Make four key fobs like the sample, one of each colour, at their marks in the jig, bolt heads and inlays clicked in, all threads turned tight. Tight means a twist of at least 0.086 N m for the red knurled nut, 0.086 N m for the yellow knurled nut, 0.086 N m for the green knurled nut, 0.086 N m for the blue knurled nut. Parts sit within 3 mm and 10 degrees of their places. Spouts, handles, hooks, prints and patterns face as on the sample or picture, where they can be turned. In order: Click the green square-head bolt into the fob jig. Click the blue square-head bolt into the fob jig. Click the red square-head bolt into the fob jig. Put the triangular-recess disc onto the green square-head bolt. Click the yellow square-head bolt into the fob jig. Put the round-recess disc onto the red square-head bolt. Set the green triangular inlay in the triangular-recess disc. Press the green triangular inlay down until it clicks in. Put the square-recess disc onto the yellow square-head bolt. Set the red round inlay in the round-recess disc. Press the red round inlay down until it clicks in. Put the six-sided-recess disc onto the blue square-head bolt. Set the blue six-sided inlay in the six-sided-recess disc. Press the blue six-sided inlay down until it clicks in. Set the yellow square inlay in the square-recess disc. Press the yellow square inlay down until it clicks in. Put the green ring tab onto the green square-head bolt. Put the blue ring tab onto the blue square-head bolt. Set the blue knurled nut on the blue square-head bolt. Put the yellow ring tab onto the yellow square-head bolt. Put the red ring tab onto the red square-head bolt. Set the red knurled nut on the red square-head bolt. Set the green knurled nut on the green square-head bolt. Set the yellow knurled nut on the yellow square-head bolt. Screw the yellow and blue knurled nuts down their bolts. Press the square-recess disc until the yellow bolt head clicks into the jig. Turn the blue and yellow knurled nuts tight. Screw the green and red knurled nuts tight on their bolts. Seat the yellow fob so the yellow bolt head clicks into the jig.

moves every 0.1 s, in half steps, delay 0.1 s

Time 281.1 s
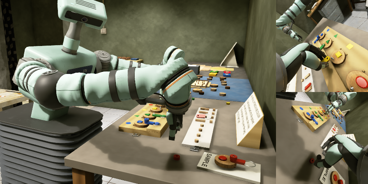C513 R524568393500600501536499593015t514520591i514558592m505536562e449532388 L526565479501600500534500594011t513473604i521450606m506449605e523549566

R502538490497508499500 L494504501
R500518500
hold
hold
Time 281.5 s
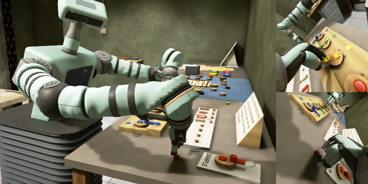C513 R525573392500600500539500592015t514520591i514558592m505536562e448537388 L525566479500600500534500594011t513473604i521450606m506449605e523550566

R497498504
hold
hold
hold
R495496504 L501496502
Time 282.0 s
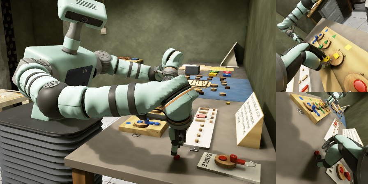C513 R525573392500600500539500592015t514520591i514558592m505536562e448537388 L525566479500600500535500594011t513473604i521450606m506449605e523550566

hold
hold
hold
L497498499500498500500
L496498500500496500500
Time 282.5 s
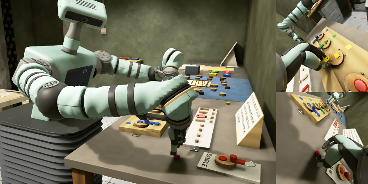C513 R524573392500600500539500592015t514520591i514558592m505536562e448537388 L525566479500600500534500594011t513473604i521450606m506449605e523550566

L496498502499496498500
L498500501
L498502501
L499502503
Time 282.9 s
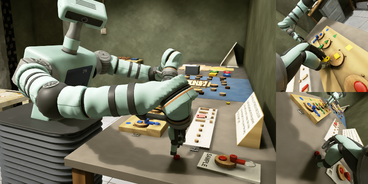C513 R524573392500600500539500592015t514520591i514558592m505536562e448537388 L525566479500600500532500595011t513473604i521450606m506449605e523550566

L499504503
L499504503
L498502501
hold
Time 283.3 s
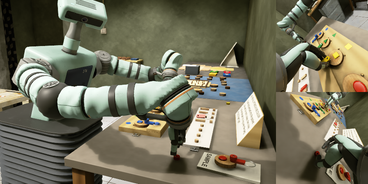C513 R525573392500600500539500592015t514520591i514558592m505536562e448537388 L525568479500600500532500595011t513473604i521450606m506449605e523551567

hold
hold
L497500504
L497502504
L498502501
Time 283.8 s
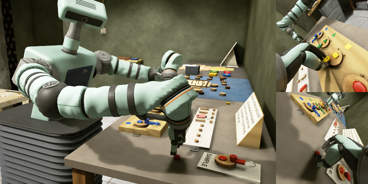C513 R524573392500600500539500592015t514520591i514558592m505536562e448537388 L525569479500600500532500595011t513473604i521450606m506449605e523551567

L498502501
hold
hold
Lt501494499i499504499m499503500
Lt500498500i500502500m500501500
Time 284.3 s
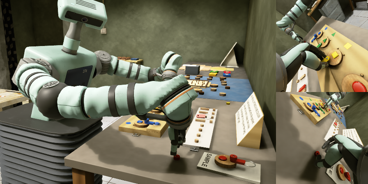C513 R524573392500600500539500592015t514520591i514558592m505536562e448537388 L525569479500600500532500595011t513473604i521450606m506449605e523552567

Lt500501500i500499500m500499500
Li500498500
Lt500501500i500497500m500498500
Lt500502500i500497500m500497500
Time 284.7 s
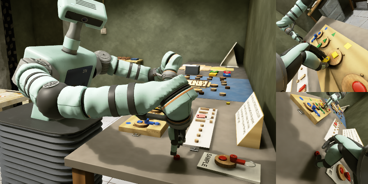C513 R524573392500600500539500592015t514520591i514558592m505536562e448537388 L525569479500600500532500595014t512475605i521449606m506448605e523552567

Lt500505500i500493500m500495500
Lt500504500i500492500
Li499493499
Li499498500
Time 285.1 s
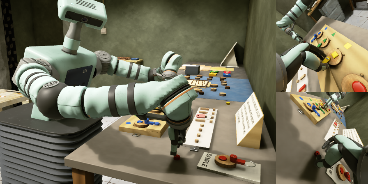C513 R524573392500600500539500592015t514520591i514558592m505536562e448537388 L525569479500600500532500595023t512478605i520443606m506443605e523552567

Li500501500
L498486501
L498476501
L499476503i500501500
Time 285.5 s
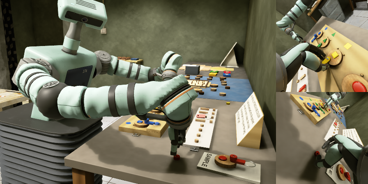C513 R525573392500600500539500592015t514520591i514558592m505536562e448537388 L525568479500600500532500595024t512479605i520441605m506442605e523550566

L499480503
L498486501
hold
hold
